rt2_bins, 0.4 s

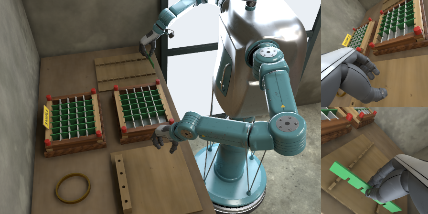R 432 -334 90, 1 0 -100, 99 13 0, 2, tips 15 38 125, 21 53 126, 4 56 126. L 413 333 138, 0 0 -100, -74 68 0, 33, tips 15 -23 124, 21 -71 125, 4 -71 126. Base. Camera 507 1092 1065, -7 -72 -69, -100 10 0

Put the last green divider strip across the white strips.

0 133 185 148 128 128 164 255 128 128 128 128 128 128 128 128 128 128 128 128 128 128 128 165 128 128 128 128 128 128 128 128 128 128 128 128
